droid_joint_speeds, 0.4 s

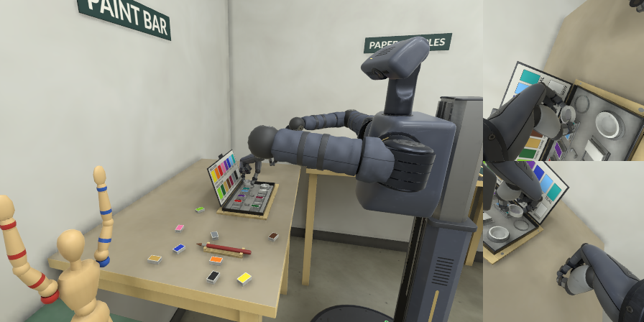R joints 103 80 -105 122 69 -53 35, 495 -313 66, 5 2 -100, 97 25 5, 0, tips 14 38 123, 19 48 125, 6 44 68, -10 41 61, -21 40 55. L joints 95 -1 -100 88 52 -81 68, 550 -106 46, 15 27 -95, -93 37 -4, 20, tips 15 -21 125, 15 -69 126, 7 -44 68, -10 -41 60, -21 -40 54. Torso joints 617. Camera 226 866 433, 33 -90 -28, -94 -34 -1

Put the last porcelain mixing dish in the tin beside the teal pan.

[-0.02, 0.00, -0.02, 0.00, -0.03, 0.03, 0.01, 1.00, 0.000, 0.000, 0.000, 0.000, 0.000, 0.000, 0.000, 0.000, 0.000, 0.000, 0.000, 0.000, 0.000, 0.000, 0.000, -0.28, -0.17, 0.20, -0.24, -0.26, -0.07, -0.22, 0.95, 0.001, -0.003, -0.001, 0.001, 0.003, -0.001, 0.000, 0.000, -0.007, -0.001, -0.003, -0.004, -0.002, -0.003, -0.003, 0.012]
